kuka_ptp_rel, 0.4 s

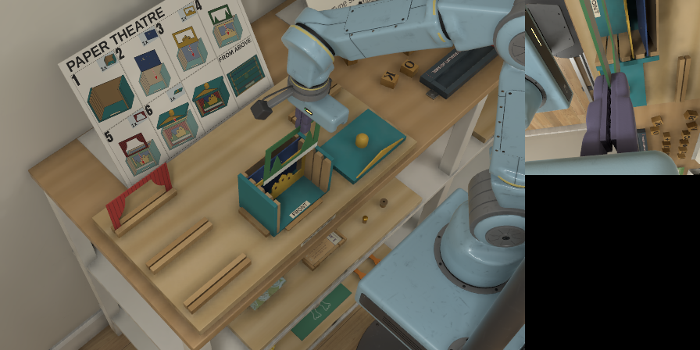R joints -38 5 -15 118 -13 66 92, 394 160 247, 0 6 -100, 100 1 0, 1. Torso joints 519. Camera -93 724 1156, 41 -39 -82, -69 -72 0

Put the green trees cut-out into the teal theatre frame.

PTP_REL {A1 0.27, A2 0.74, A3 0.06, A4 1.87, A5 1.84, A6 -3.63, A7 0.33}
GRIP(0.0)
